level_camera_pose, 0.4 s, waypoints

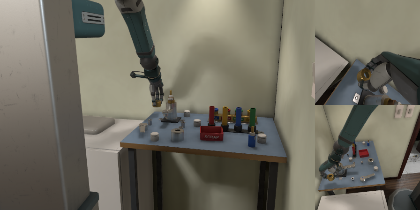R -12 307 1295, 0 100 0, 36 1 93, 34, tips 15 21 124, 21 70 126, 4 70 125. Base. Camera 1231, -1 24 97, 100 3 0
R497577574500600500536501593034t500500500i500500500m500500500 B500500500

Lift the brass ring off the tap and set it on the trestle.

R497589573500600500536500593019t501513497i500490498m500497499 B500500499
